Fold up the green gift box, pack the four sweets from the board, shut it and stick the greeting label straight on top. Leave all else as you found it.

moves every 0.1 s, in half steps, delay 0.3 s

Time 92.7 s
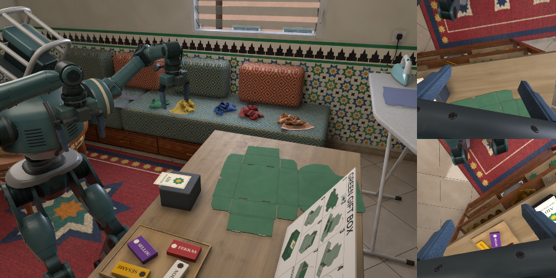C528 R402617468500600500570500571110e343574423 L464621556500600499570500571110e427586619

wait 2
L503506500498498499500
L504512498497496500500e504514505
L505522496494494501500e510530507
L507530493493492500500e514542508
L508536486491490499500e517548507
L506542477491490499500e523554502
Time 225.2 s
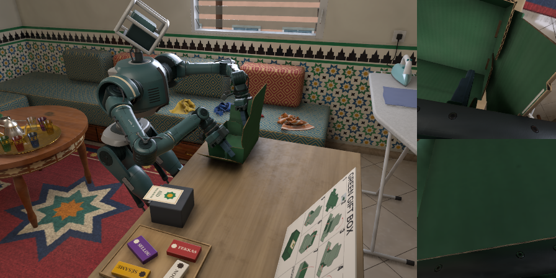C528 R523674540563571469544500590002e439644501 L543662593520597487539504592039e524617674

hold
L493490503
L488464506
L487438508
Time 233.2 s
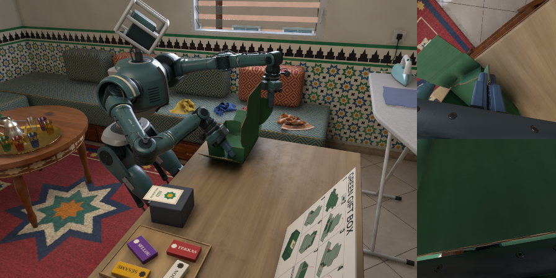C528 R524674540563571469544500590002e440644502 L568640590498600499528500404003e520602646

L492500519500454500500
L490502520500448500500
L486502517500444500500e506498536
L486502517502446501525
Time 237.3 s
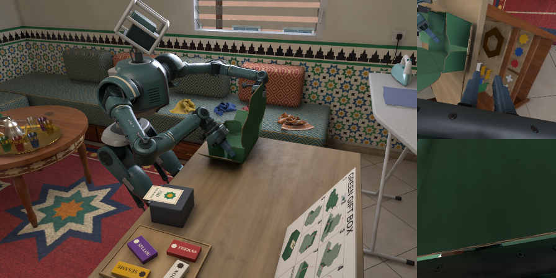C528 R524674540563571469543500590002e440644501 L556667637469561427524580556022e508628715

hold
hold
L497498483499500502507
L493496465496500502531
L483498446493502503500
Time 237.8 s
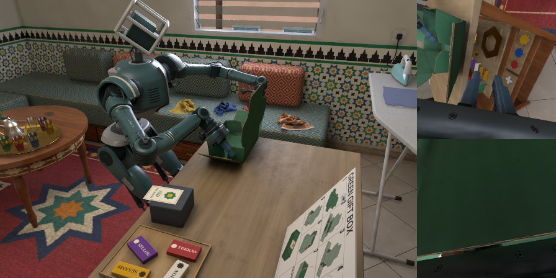C528 R524674540563571469543500590002e440644501 L556673637468559426523581554022e508631714

L475502435492500504500e508506486
L475498442492500504500
L482488457493500503535
L484482464494500501500
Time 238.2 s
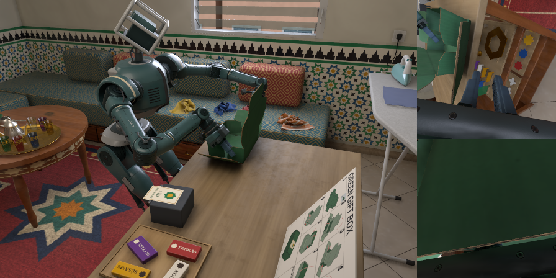C528 R524674540563571469543500590002e440644501 L554672631467557424522582552022e509632713

L485478462494500501500
L483472456
L478468445
L474472437499500502500
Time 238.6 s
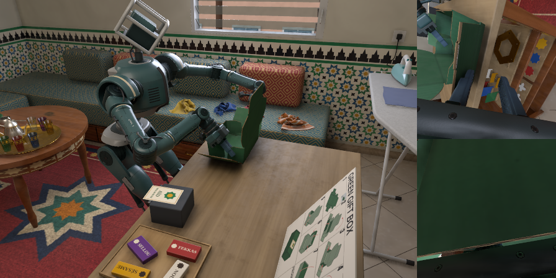C528 R524674540563571469543500590002e440644502 L549670621466552422521585548046e510633711

L473478439
L479488450503500500500e514488481
L486494465508500496500e513486482
L491496474516500492500e513482482
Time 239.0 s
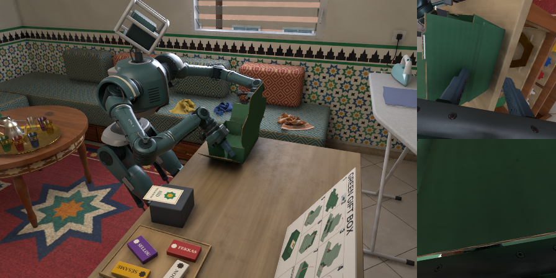C528 R524674540563571469543500590002e440644502 L545664610466550421520586546057e512633708

L491496479524500490500e517472480
L491496479531500488500
L490498476533500485500
L490498473535502486500
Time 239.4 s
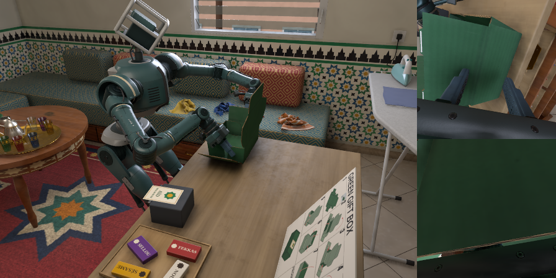C528 R524674540563571469544500590002e439644502 L541662602467556424522583551057e514630704

L488500472535502486500
L490504473535500486500
L489506475533500485500
L491508481528500488500
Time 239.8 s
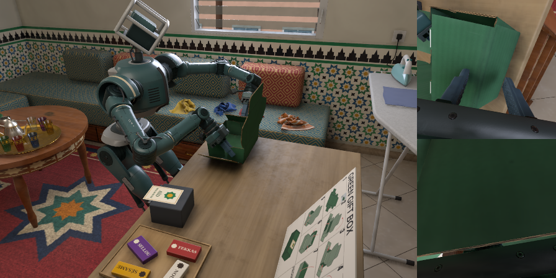C528 R524674540563571469544500590002e439644501 L540661597474575439530566569056e519623697

L493508485524500490500
L495508489517500493500
L497510490515500493495
L499514494514500488500
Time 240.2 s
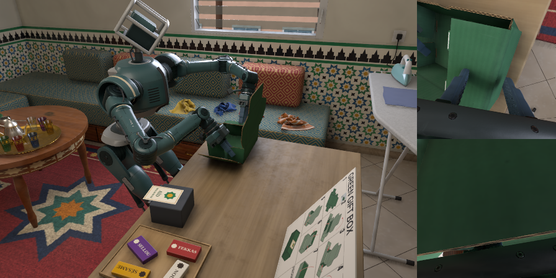C528 R524674540563571468544501590002e440644502 L537662593482589458535546582057e522616687

L504516498513500482500
L504518498511500481500
L505520496511500481495e502486484
L507520497508498481500e502486484
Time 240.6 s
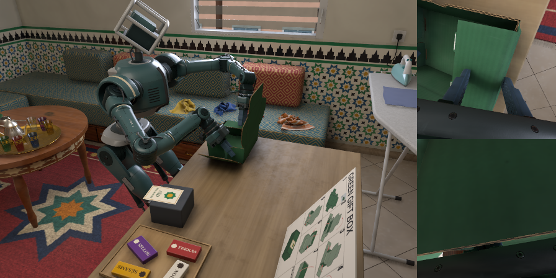C528 R524674540563571468544501590002e440644502 L537663591487593467537535586053e524613681

L508520496507498480500
L508520496507498480500
L510522497507498480495
L511522498505498476500
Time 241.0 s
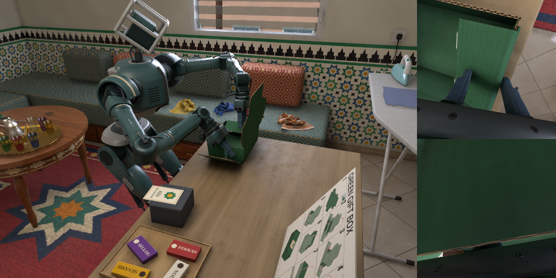C528 R524674540563571468545501590002e440644502 L537665591502597476541521589048e524609678

L514524498503498472494
L516526499499496470500
L516528499498496469494
L516530502497496470500
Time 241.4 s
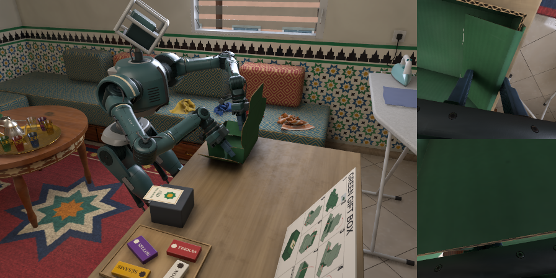C528 R524674540563571468545501589002e440644502 L539668591518597481542510590044e524608676

L514532501494498474497e501508496
L509530504496498485500
L504526505499500494497
L504518505
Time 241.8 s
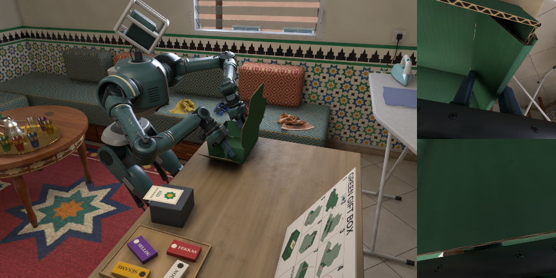C528 R523674540563571468545501589002e440644502 L542671591539590482540501592034e524608675

L502514504500500500491
L504508508
L504506508502500501491
L505504511
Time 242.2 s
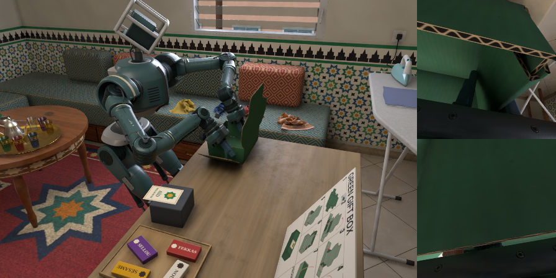C528 R524674540563571468544501590002e440644502 L543675591546587480540500592030e524609675

L505500511500498500492
hold
L504498505502500501495
L503496502503500500500
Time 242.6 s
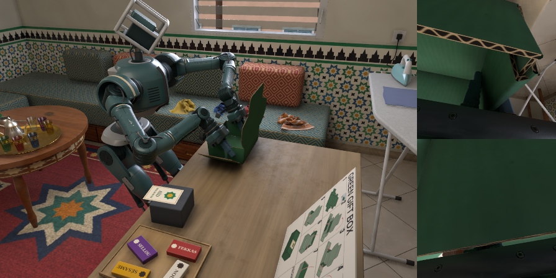C528 R524674540563571468544501590002e440644502 L544676593546587480540500592017e524610677

hold
hold
L501500498500500500496
hold
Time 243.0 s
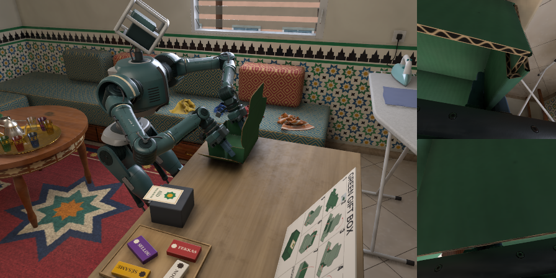C528 R524674540563571469544500590002e439644502 L544675594546587480540500592009e524610678

hold
hold
L500510500500498500506
L500522500
L500528500
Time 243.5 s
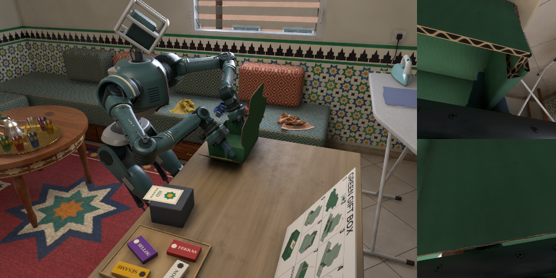C528 R524674540563571469544500590002e439644502 L544675594546587480540500592009e524609678

L500538500
L499546502
L499550502
L499548502
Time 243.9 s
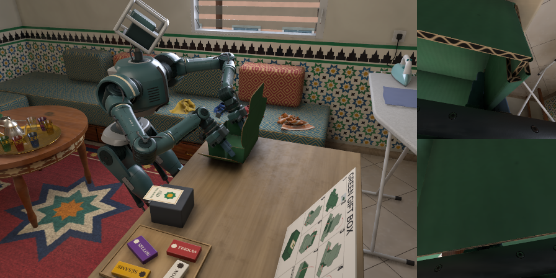C528 R524674540563571469544500590002e440644502 L544676594547586479540500592009e524610678

L499546502502500501506
hold
hold
hold
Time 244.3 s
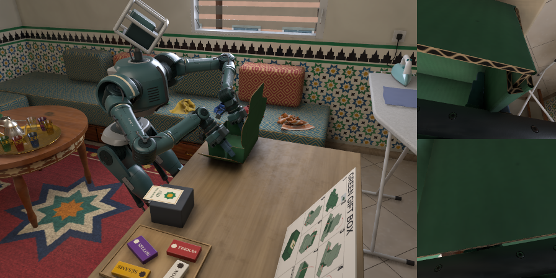C528 R524674540563571469544500590002e440644502 L544677594546587480540500592010e524611678

hold
hold
hold
L500548500501500498510
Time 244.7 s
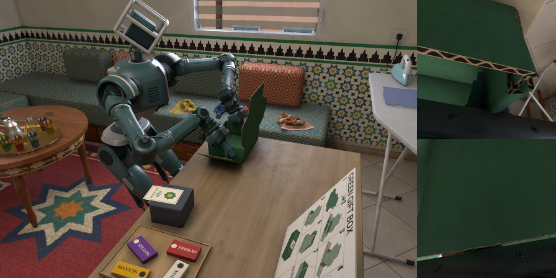C528 R524674540563571469544500590002e440644502 L544678594545587480540500592010e524611678

L500554500501500498504
hold
L502552501
hold
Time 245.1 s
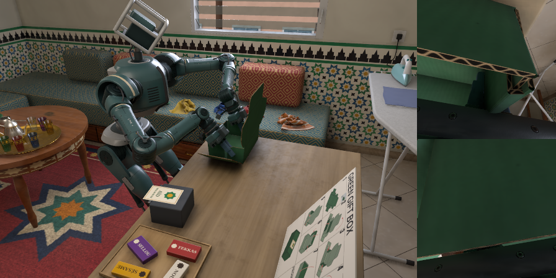C528 R523674540563571469544500590002e440644502 L544678594545587480540500592013e524612678

hold
hold
hold
hold
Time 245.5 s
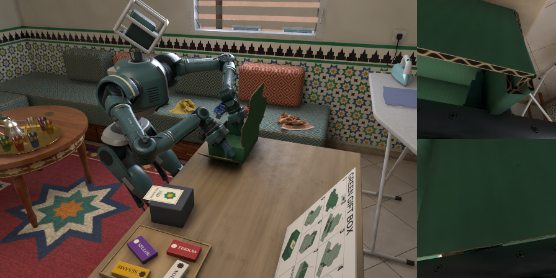C528 R523674540563571469544501590002e439644502 L544678594543588480540502592013e524612678

hold
hold
hold
L506550502
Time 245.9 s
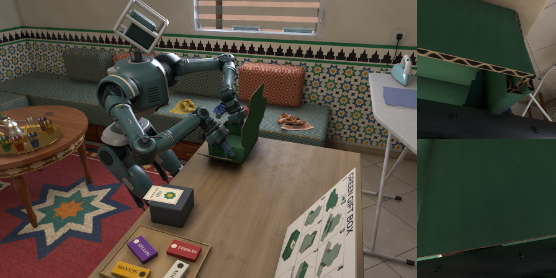C528 R523674540563571469544501590002e439644502 L543678594542588480540502591013e524612678

R502506501500500500524 L506548502
R502504501 L506534502
R502502501 L506520502e501502496
R500500500 L506516502
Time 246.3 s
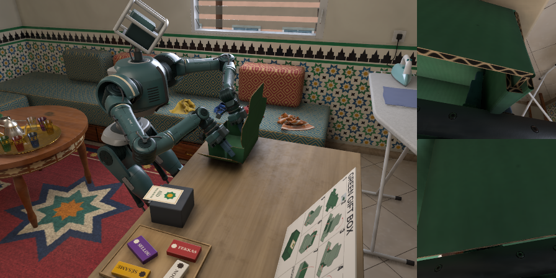C528 R523674540563571469544501590002e439644502 L543678594542588480541502591013e524612678

R497492500
R485472507500498500500
R473452513501496498500
R466442513504494501500
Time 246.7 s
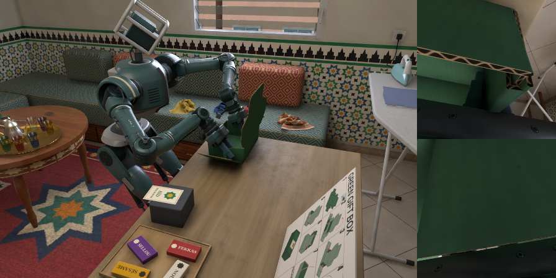C528 R523674540563571469544501590026e440644501 L544678594543588480540501591013e524611678

R466440510510494503500
R477452501515496506500
R487464491521498508500
R493468483532498511500
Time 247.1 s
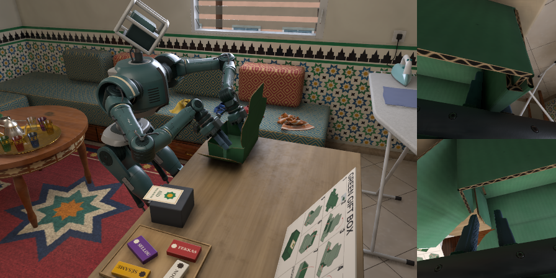C528 R517664543564572473541499591026e439641499 L544678594545587480540500592013e524611678

R492468477539496514500
R491470469544496514500
R486474461544496514500
R482482453544498514500
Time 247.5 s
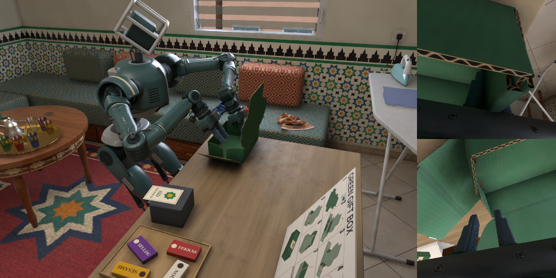C528 R514655541560579488539484591026e434636496 L544678594545587480540500592013e524611678

R480486446546496516500
R478490442547496514500
R478492442547496514500
R477502446544496514500
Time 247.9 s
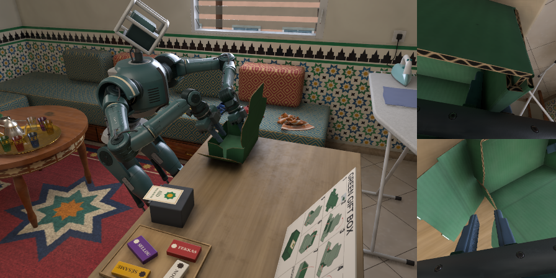C528 R510649532551584516540460582026e424634491 L544678594545587480540500592013e524611678

R479512450539496514500
R478524455535498513500
R479534458533498512500
R477546456533498512500
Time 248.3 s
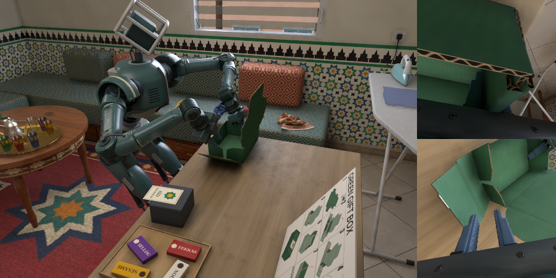C528 R506648522543580541543442569026e414634489 L544678594545587480540500592013e524611678

R479554458532496511500
R481552464529498508500
R486542475521498508500
R493524485511498505500
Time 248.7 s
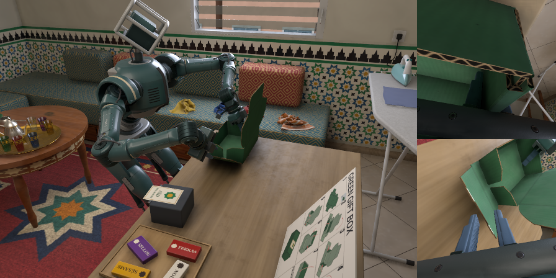C528 R500655511535569563548429551026e410637489 L544678594545587480540500592013e524611678

hold
R503502500500500500500
hold
R501506498500502500512
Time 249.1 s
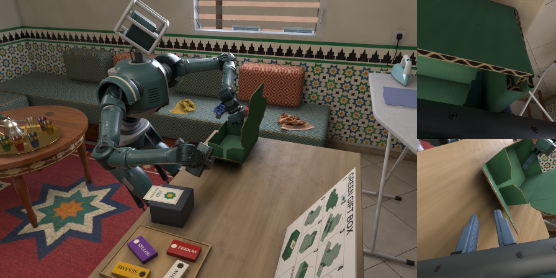C528 R498662507532561572550424542026e410640490 L544678594545587480540500592013e524611678

R498524496502502501500
R494544495506502502500
R498546503509502501500
R507534515507504500500
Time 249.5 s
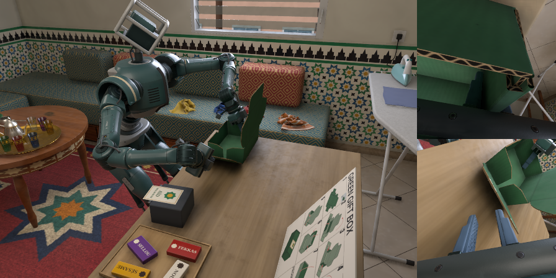C528 R498663506532561572550424542035e410641490 L544678594545587480540500592013e524611678

R518524537507504500500
R524516556509504501518
R524506556510502503500
R518496547509502501515
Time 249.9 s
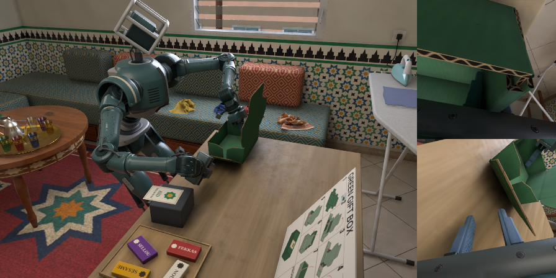C528 R498671508534558575551422537038e409644491 L544678594545587480540500592013e524611678

R515488541507502500500
R515482541507502500500
R518476543506502502500
R522472548504502501500
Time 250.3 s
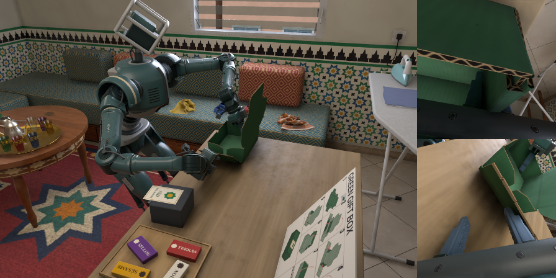C528 R501672518534553577552421532057e410647493 L544678594545587480540500592013e524611678

R531474552
R537480551
R538488542
R534494532496498499500
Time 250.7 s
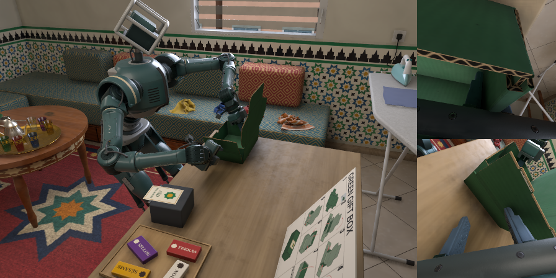C528 R505666529535550579553420527057e412648493 L544678594545587480540500592013e524611678

R525498520486496499500
R516500516478494499500
R511500515471490499500
R509498519467488498500
